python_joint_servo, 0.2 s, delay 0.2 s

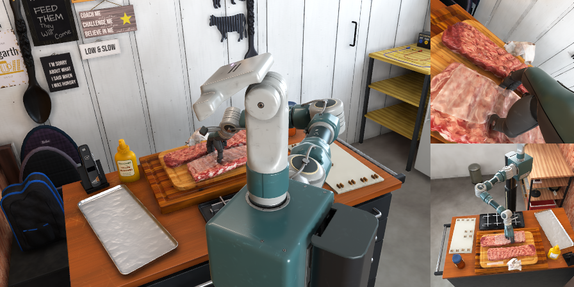R joints 104 83 -114 95 -117 51 -127, 538 -495 92, 4 4 -100, 87 -49 1, 45, tips 16 23 123, 24 83 126, 6 83 125, -10 40 64, -22 39 57. Torso joints 777. Base. Camera -207 476 826, 53 -70 -48, -82 -57 -8
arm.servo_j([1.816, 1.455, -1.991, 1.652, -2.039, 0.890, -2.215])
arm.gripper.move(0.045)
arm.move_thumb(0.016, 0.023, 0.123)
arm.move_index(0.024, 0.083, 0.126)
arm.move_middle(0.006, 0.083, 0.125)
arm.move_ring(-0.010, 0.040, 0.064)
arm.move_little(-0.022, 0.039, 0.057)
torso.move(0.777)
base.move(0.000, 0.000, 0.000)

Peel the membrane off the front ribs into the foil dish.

arm.servo_j([1.812, 1.457, -1.994, 1.653, -2.043, 0.888, -2.211])
arm.gripper.move(0.012)
arm.move_thumb(0.016, 0.037, 0.121)
arm.move_index(0.023, 0.069, 0.124)
arm.move_middle(0.006, 0.069, 0.123)
arm.move_ring(-0.010, 0.040, 0.059)
arm.move_little(-0.021, 0.039, 0.054)
base.move(0.000, 0.000, 0.001)
